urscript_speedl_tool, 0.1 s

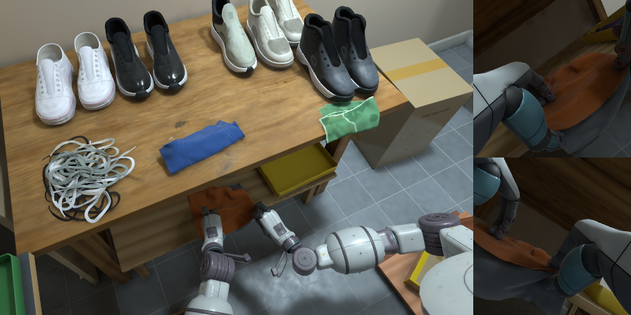R 86 1120 501, -43 62 65, -35 -78 52, 0, tips 21 43 153, 30 61 155, 5 65 155. L -71 1129 450, -10 92 38, 23 39 -89, 63, tips 21 -16 153, 30 -99 155, 6 -101 154. Base. Camera 1495, 1 83 56, 100 -1 0

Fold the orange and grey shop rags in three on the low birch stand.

speedl(in_tool([0.000, 0.000, 0.000, 0.00, 0.00, 0.00]), a=5) # right
rq_move(254) # right
set_thumb([0.000, 0.000, 0.000]) # right
set_index([0.000, 0.000, 0.000]) # right
set_middle([0.000, 0.000, 0.000]) # right
speedl(in_tool([-0.009, -0.011, 0.012, -0.17, -0.07, 0.03]), a=5) # left
rq_move(120) # left
set_thumb([0.000, 0.000, 0.000]) # left
set_index([0.000, 0.000, 0.000]) # left
set_middle([0.000, 0.000, 0.000]) # left
set_base([0.000, 0.000, 0.00])
